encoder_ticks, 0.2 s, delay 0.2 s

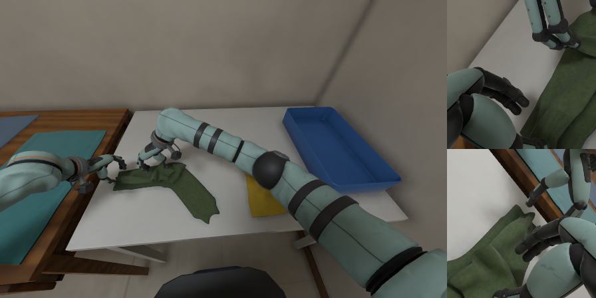R joints 82 3 -49 60 98 -82 -10, 499 189 55, 0 0 -100, -8 100 0, 47, tips 13 10 104, 18 69 105, 4 69 105. L joints 25 81 -20 121 76 -60 49, 487 316 46, 4 -5 -100, -96 27 -5, 41, tips 12 -13 104, 18 -66 106, 4 -66 105. Torso joints 180. Base. Head -6 37. Camera 187 -6 494, 65 -8 -76, -10 -100 2
2985,2080,1494,2728,3167,1114,1932,47,13,10,104,18,69,105,4,69,105,2327,2969,1818,3428,2908,1365,2606,41,12,-13,104,18,-66,106,4,-66,105,180,0,0,2048,1984,2472

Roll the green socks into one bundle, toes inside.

2967,2172,1472,2924,3127,1099,2154,46,13,10,105,18,69,105,4,69,105,2303,2989,1835,3367,3092,1486,2252,41,12,-12,104,18,-66,105,3,-65,105,180,0,0,2048,1984,2471
